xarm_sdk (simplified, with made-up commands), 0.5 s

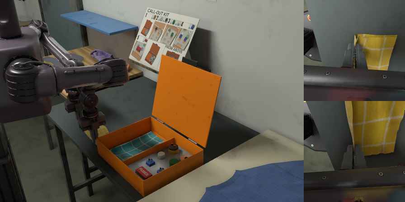R 290 98 806, 0 0 -100, 98 18 0, 3. L 253 294 809, 0 0 -100, 98 18 0, 2. Base. Camera 135 -1228 1646, 28 85 -45, 94 -34 -6
right.set_servo_cartesian([290.2, 97.8, 805.9, 179.9, -0.1, 100.6])
right.set_gripper_position(20)
left.set_servo_cartesian([253.0, 293.8, 808.7, 180.0, -0.1, 100.5])
left.set_gripper_position(18)
base.move(0.0, 0.0, 0.0)

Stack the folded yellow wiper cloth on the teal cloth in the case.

right.set_servo_cartesian([321.4, 102.0, 845.5, 179.8, -0.1, 99.9])
right.set_gripper_position(3)
left.set_servo_cartesian([284.8, 300.3, 848.8, 180.0, 0.0, 99.9])
left.set_gripper_position(2)
base.move(0.1, -0.1, 0.0)
